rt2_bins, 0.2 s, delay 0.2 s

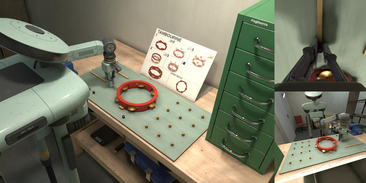R 617 210 36, 0 0 -100, 100 1 0, 12. Base. Camera -160 -754 929, 57 55 -62, 70 -71 1

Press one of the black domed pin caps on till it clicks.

0 128 128 127 128 128 128 255 128 128 128
